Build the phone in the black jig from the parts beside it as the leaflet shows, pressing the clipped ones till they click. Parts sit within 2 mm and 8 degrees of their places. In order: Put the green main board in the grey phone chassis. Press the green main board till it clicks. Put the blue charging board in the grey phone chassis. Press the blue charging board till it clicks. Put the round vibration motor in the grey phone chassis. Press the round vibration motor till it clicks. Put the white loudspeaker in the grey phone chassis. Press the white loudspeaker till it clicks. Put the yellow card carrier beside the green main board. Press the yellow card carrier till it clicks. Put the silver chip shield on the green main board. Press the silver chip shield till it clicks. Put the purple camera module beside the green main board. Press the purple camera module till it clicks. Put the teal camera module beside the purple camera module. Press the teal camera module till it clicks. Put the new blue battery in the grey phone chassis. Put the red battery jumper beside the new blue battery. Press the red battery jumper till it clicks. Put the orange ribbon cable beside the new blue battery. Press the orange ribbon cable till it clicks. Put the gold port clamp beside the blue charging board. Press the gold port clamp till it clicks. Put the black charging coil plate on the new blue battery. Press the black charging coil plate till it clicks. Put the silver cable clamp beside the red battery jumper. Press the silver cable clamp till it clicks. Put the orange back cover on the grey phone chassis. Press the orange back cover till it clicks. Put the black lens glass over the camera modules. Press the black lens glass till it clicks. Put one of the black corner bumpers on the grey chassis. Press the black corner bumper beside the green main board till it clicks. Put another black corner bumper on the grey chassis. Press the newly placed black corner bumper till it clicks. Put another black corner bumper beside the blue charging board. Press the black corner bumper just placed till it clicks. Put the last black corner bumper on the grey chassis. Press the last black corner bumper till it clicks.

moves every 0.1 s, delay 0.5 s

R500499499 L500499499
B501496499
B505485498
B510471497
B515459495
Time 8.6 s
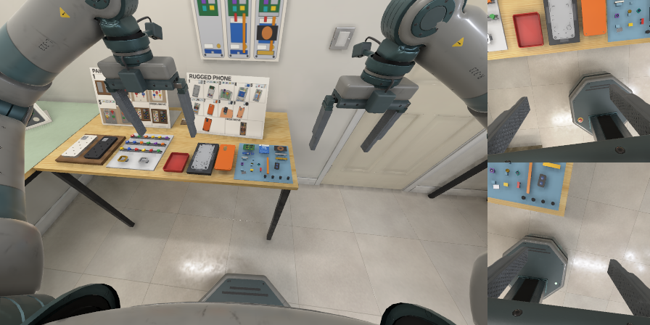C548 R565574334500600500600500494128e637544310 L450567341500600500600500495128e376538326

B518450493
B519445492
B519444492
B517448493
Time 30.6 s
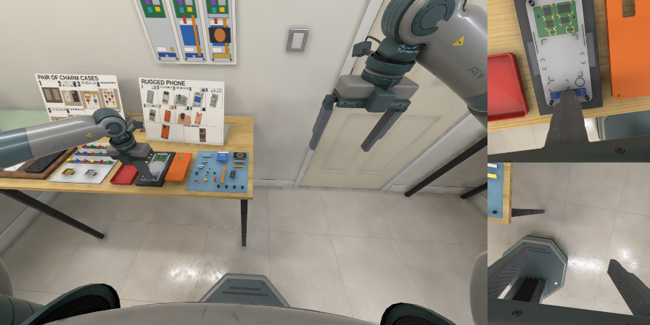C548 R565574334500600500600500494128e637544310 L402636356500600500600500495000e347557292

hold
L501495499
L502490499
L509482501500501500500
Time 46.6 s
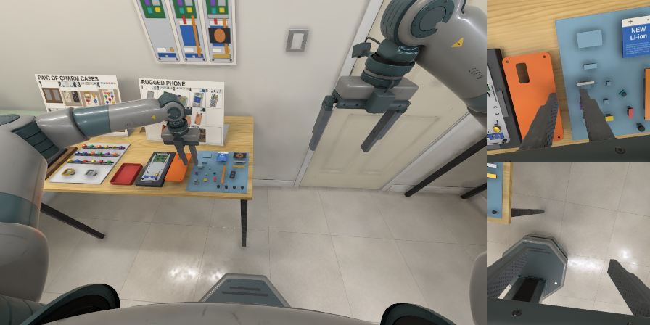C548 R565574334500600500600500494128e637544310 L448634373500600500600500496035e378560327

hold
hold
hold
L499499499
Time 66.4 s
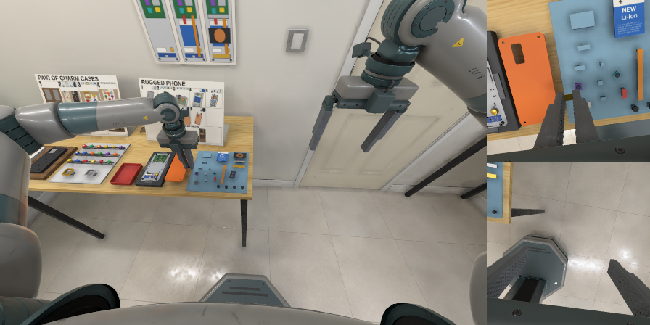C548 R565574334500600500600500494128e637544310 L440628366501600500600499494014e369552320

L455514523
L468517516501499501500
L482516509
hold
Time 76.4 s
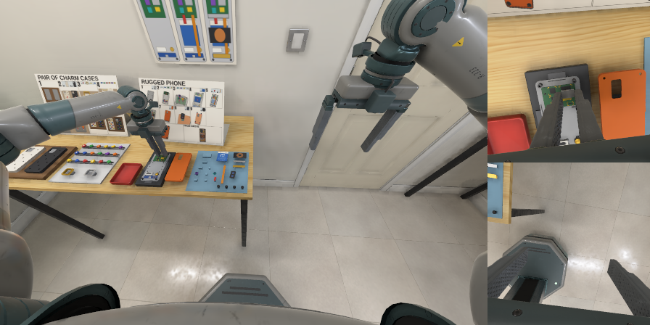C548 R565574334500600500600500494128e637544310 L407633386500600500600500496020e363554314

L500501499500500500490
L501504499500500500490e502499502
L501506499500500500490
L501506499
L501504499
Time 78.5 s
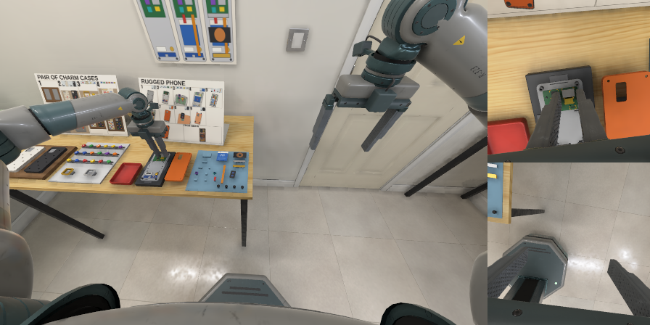C548 R565573334500600500600500494128e637544310 L407634386500600500600500496025e363553314

hold
L500501499
L500504499
L500507499
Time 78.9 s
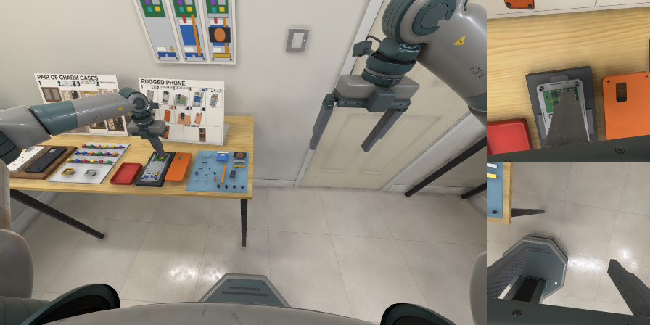C548 R565573334500600500600500494128e637544310 L407634386500600500600500496000e363553314

L500508499
L501506499
hold
L500503499
L500501499
L500500499
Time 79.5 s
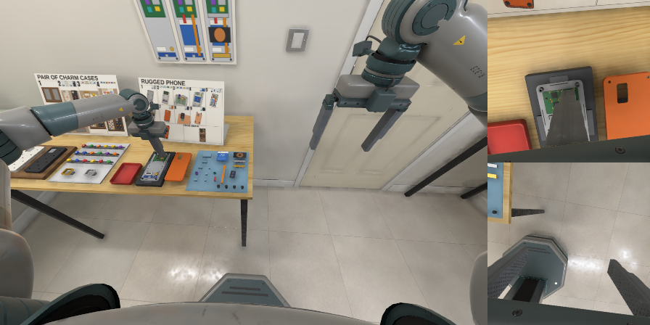C548 R565573334500600500600500494128e637544310 L407636386500600500600500496000e363554314

hold
hold
L500498499
L500497500
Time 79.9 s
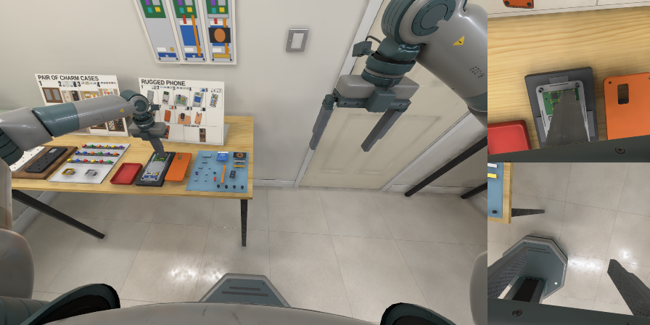C548 R565574334500600500600500494128e637544311 L407636387500600500600500496000e363554315

L500496503
L500496506
L501498506
L501501504
L501504501
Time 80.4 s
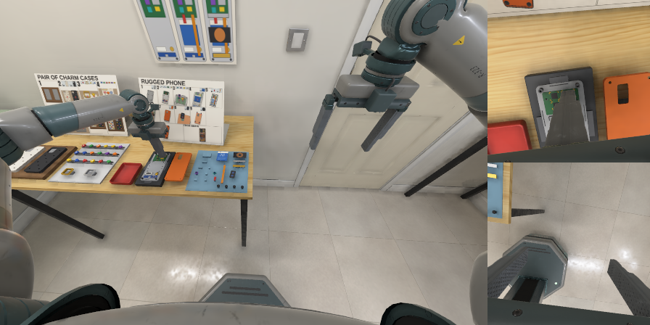C548 R565573334500600500600500494128e637544310 L407635386500600500600500496000e363554314

L500506500
L500505499
hold
hold
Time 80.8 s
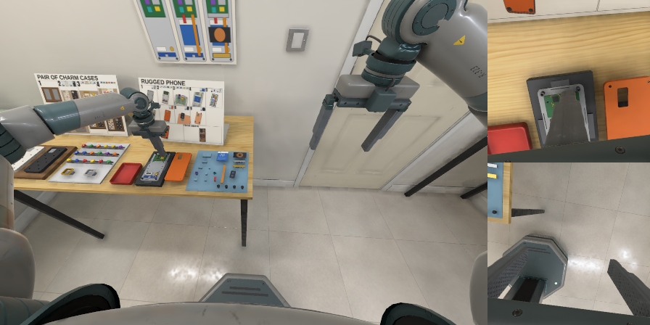C548 R565573334500600500600500494128e637544310 L407635388500600500600500496000e364554316

L499503499
L499500499
hold
hold
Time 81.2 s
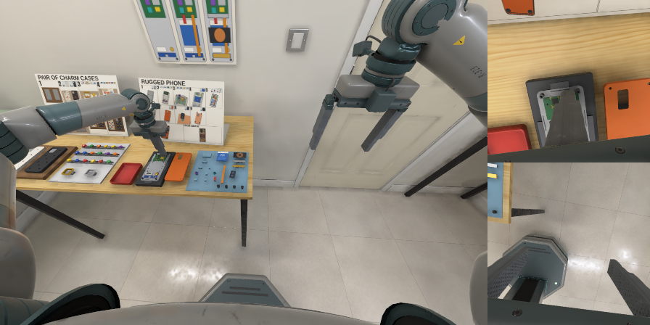C548 R565574334500600500600500494128e637544311 L407636389500600500600500496000e364554316

hold
L500496499
L501491498
L508484494
L518479488500501500520
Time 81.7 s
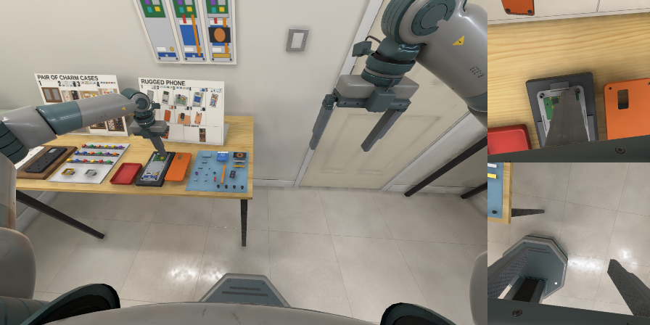C548 R565573334500600500600500494128e637544310 L407636389500600500600500496000e364554316

L533479479
L545484472500502500500
L553490467500502500500e508493509
L556495465500502500500e511495511
L557500464500502500500
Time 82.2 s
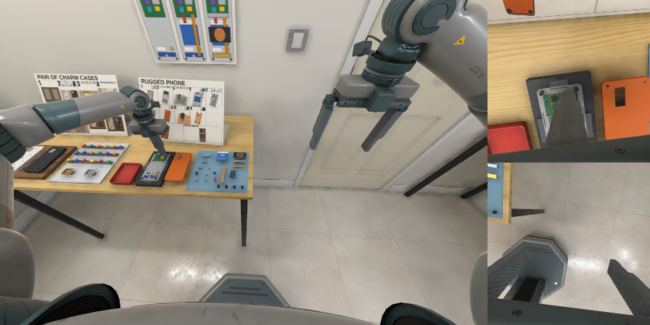C548 R565573334500600500600500494128e637544310 L409632387500600500600500496010e364553315

L557505464
L553510466499502499500
L548514469499502499500
L536517476
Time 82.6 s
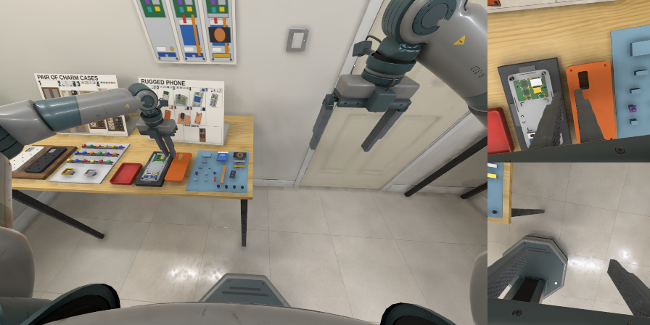C548 R565573334500600500600500494128e637544310 L425628377500600501600500494020e365550317

L525518484
L512513491
hold
L501501498
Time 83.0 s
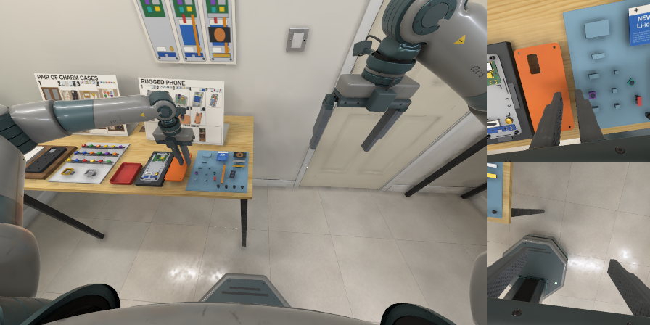C548 R565573334500600500600500494128e637544310 L443630366500600500600500492020e371552322

hold
hold
L500504500500505500500
L500509500500508500500
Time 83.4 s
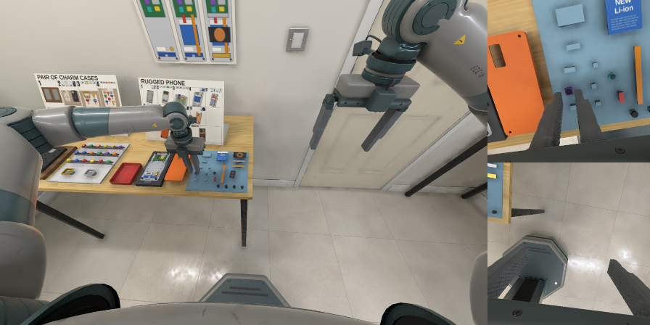C548 R565573334500600500600500494128e637544310 L449635362500600500600500491020e374555325

L500510499500508500500
L499507499
L499503499
hold
hold
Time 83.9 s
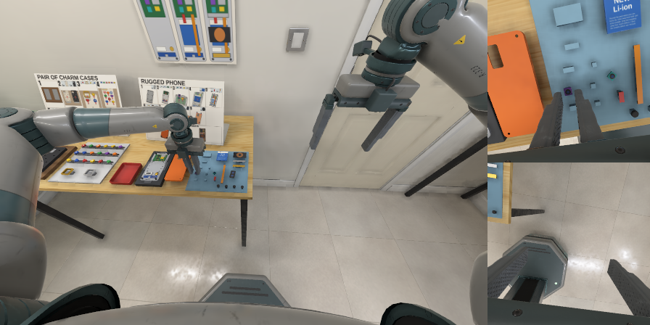C548 R565573334500600500600500494128e637544310 L449637362500600500599500487020e374555325

L500499499500500500497
L500499499500500500496
hold
L500499499501500500497
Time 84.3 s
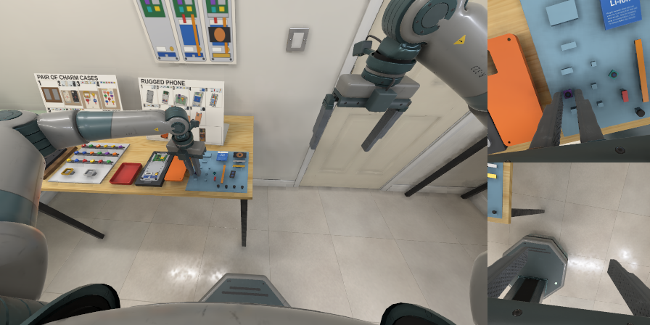C548 R565573334500600500600500494128e637544310 L449639362500600500599500483020e374556325

hold
L500499499500500500497
hold
hold
L500498499
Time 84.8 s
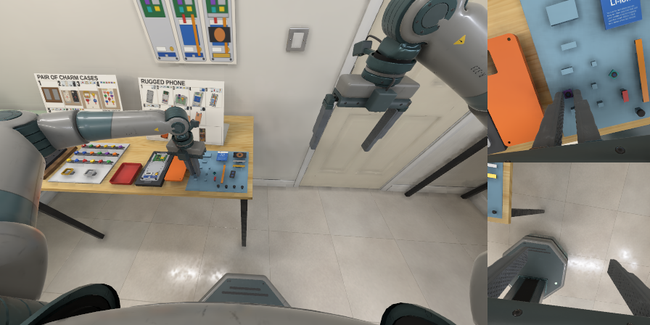C548 R565573334500600500600500494128e637544310 L449639362500600500599500483013e374556325

L500495499
L499489500
L491482504501499500500
L480476509500498500500
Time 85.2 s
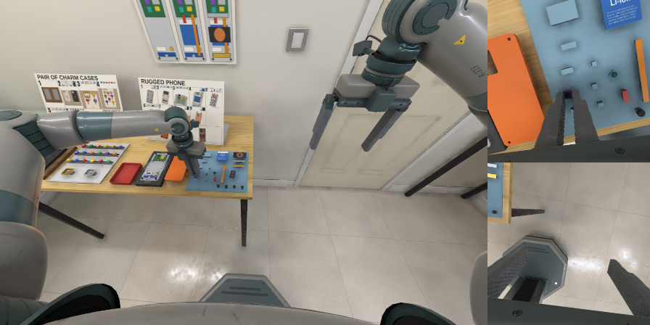C548 R565573334500600500600500494128e637544310 L449639362500600500599500483013e374556325

L464476516500497500500
L452478523500496500500e479485482
L442483528500496500500
L439487529500496500500
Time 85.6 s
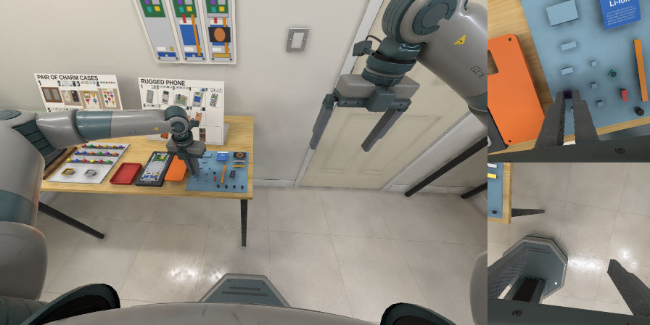C548 R565573334500600500600500494128e637544310 L449637362500600500599500483013e374555324

L437492530500496500500
L437496530500495501500
L439502529501495501500
L444508527501496501500
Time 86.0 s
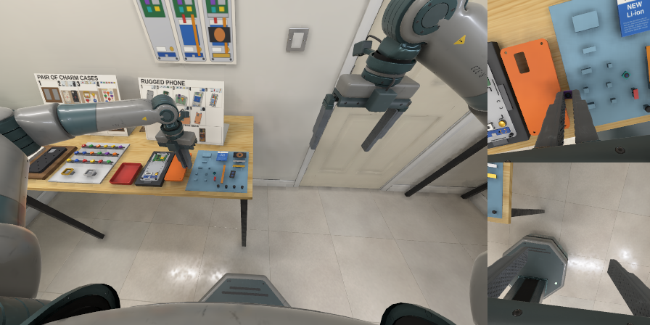C548 R565573334500600500600500494128e637544310 L437630368500600500599500486013e367551319

L457513520501497501500
L471516514501498501500
L486512507
L494507502
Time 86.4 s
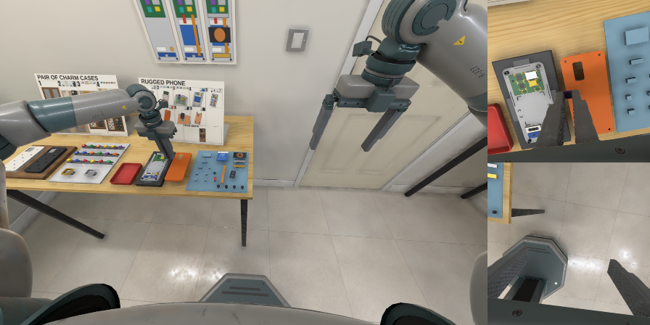C548 R565574334500600500600500494128e637544310 L416627379501600499600499491013e362550313

L499501500
hold
hold
hold
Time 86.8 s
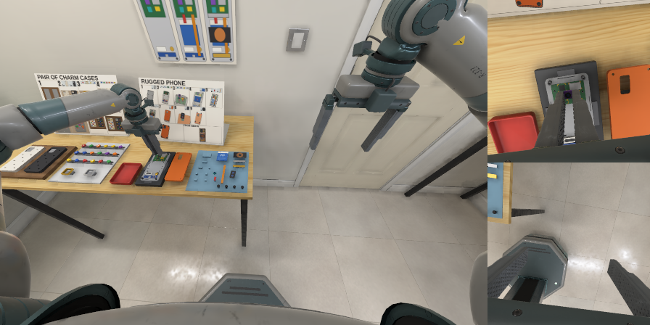C548 R565573334500600500600500494128e637544310 L402632386500600500600500495013e361553312

hold
L501498499
L502498499
hold
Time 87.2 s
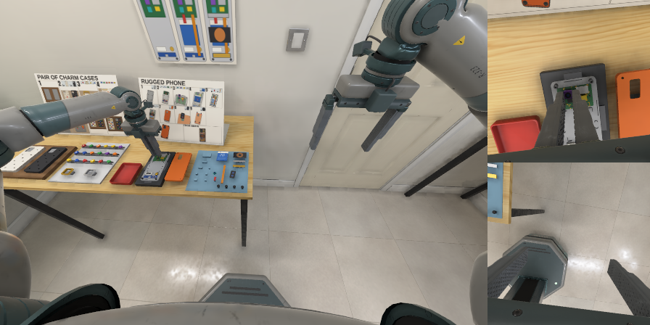C548 R565573334500600500600500494128e637544310 L401633386500600500600500495013e361553312

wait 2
L500502498500499500494
L500505497500499500494
L499507497500500500494
L500506498
L500504499
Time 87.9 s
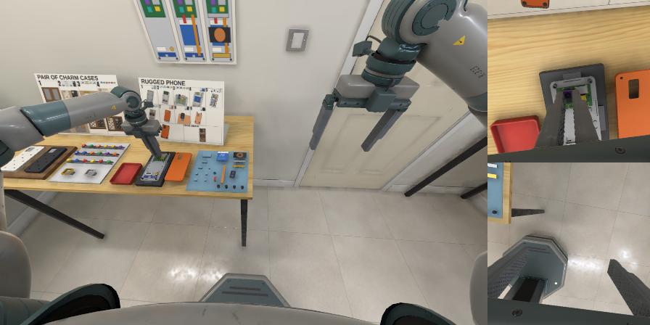C548 R565573334500600500600500494128e637544310 L402633386500600500600500495013e361553312

L500501499500500500514
L500500499500500500506
hold
hold
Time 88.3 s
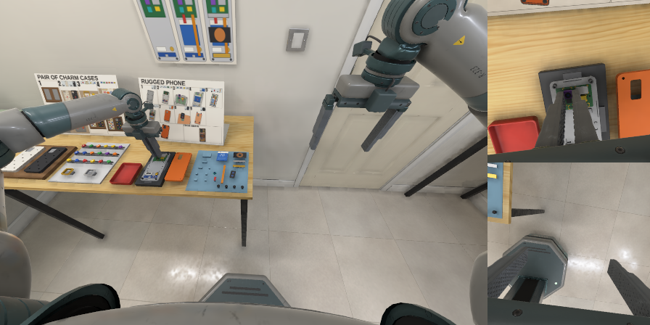C548 R565573334500600500600500494128e637544310 L401635386500600500600500496012e361554312

L501498499
L501495499
L501491499
L501491503e505494506
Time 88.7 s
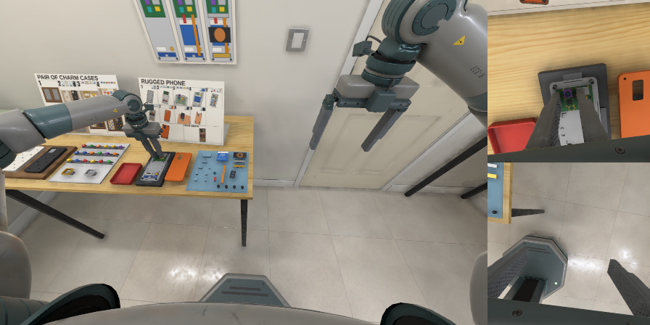C548 R565573334500600500600500494128e637544310 L401636386500600500600500495018e361554312

L500494506
L501497506
hold
hold
L500499499500500500482
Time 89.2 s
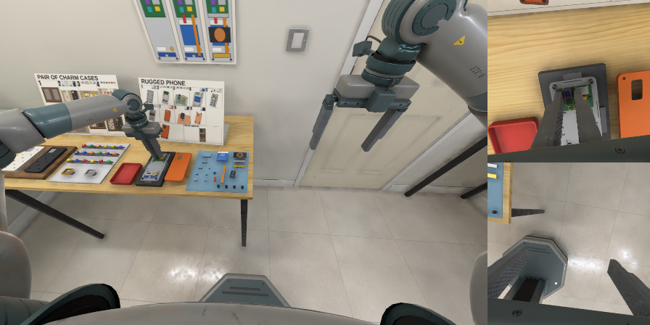C548 R565574334500600500600500494128e637544310 L402634386500600500600500495018e361553312

hold
hold
hold
hold
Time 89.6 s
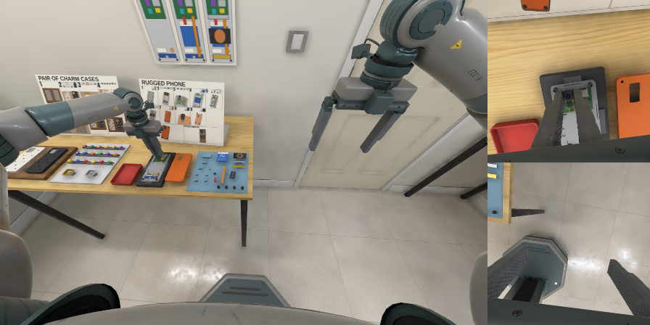C548 R565575334500600500600500494128e637545310 L402635388500600500600500495018e362554313

L500501499
L500504499
L500507499
L500508499
L500506499
hold
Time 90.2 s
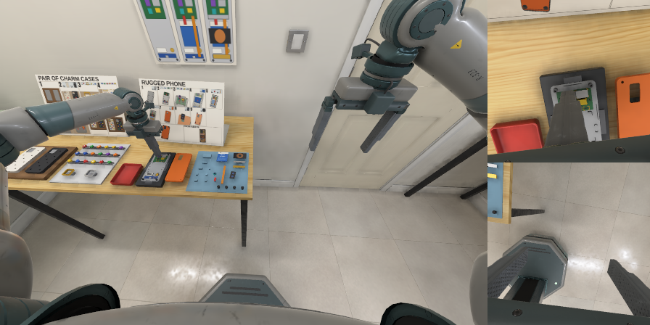C548 R565575334500600500600500494128e637545310 L402635388500600500600500495000e362554313

L500503499
L500500499
hold
hold
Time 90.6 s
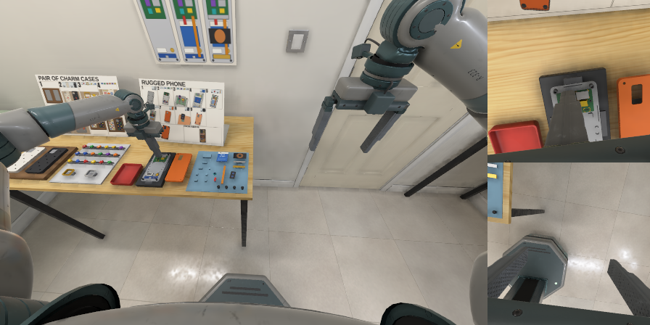C548 R565575334500600500600500494128e637545310 L401636388500600500600500495000e362555314

hold
L500496499
L502491499500499500500
L510483496500497500500
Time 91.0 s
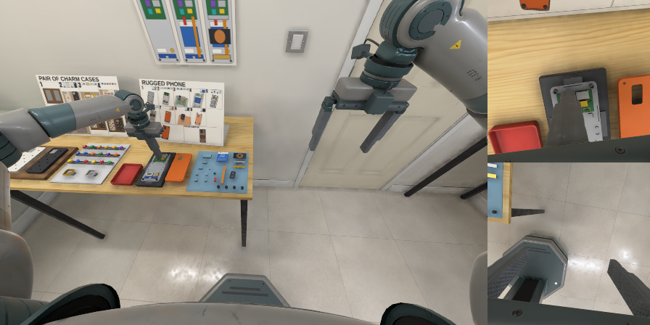C548 R565575334500600500600500494128e637545310 L401636388500600500600500495000e362555314

L521478492500494500519
L537479487501489500500
L550483482500485500500
L559489479500482500500
L562493478500481500500e518496519
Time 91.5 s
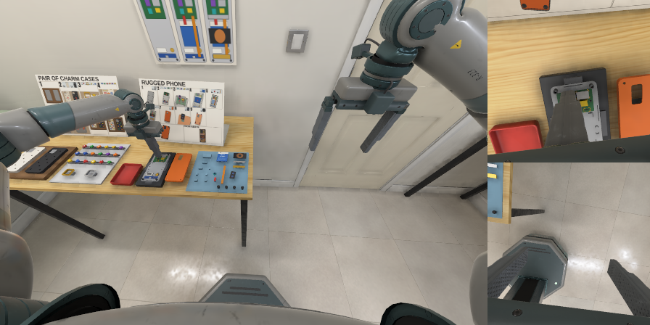C548 R565575334500600500600500494128e637545310 L402635388500600500600500496000e362554313

L563497477500481500500e521496521
L564499477500481499500
L564501477499481499500
L564504477499481499500
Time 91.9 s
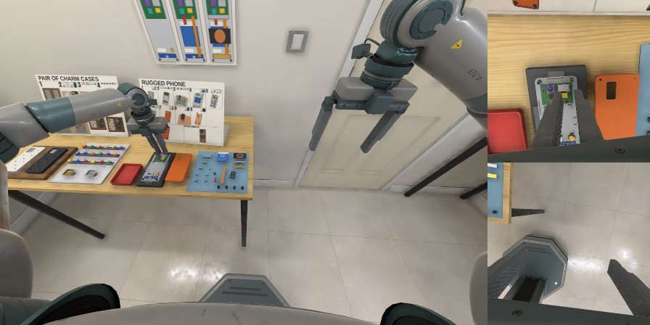C548 R565575334500600500600500494128e637545310 L414629384500600500600500509019e364552316

L563507477499480499500
L562510477500480499500
L559514478500481499500
L553517481500482500500
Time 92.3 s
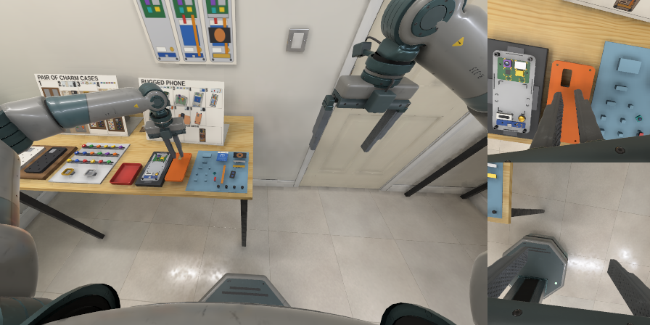C548 R565574334500600500600500494128e637544310 L435627376500600501595500531019e371550323

L540520485500486500500e529512517
L526519490500490500500
L513513494
L505507496500498499500
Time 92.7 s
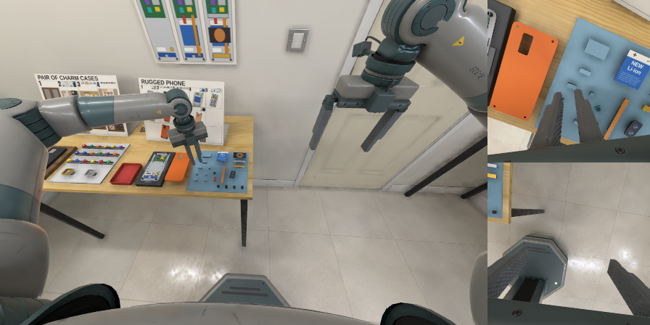C548 R565574334500600500600500494128e637544310 L456630369500600500585500552019e383553331

hold
hold
hold
hold
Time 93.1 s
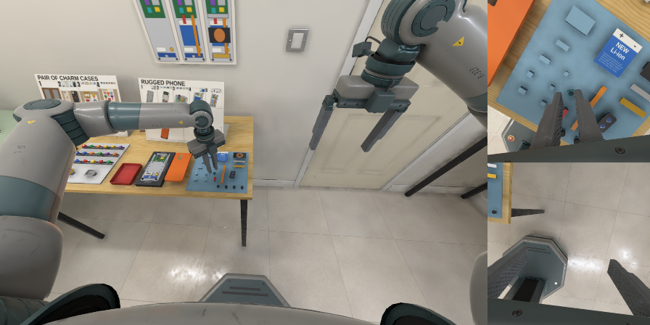C548 R565574334500600500600500494128e637544310 L469636364499600500576501565019e391556336

hold
hold
L499500499
hold
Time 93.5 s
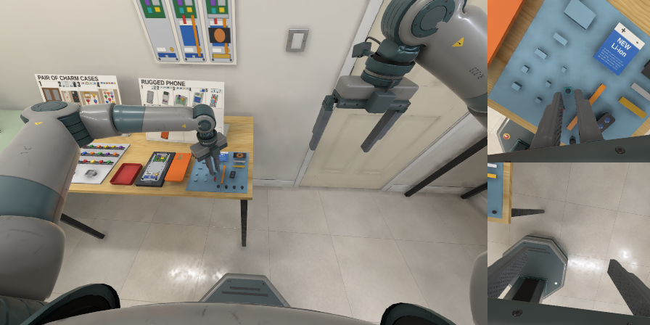C548 R565574334500600500600500494128e637544310 L470638364500600500576500565019e391557336

hold
L499505500500499500500
L499510500500498500500
L499511500
L499508499
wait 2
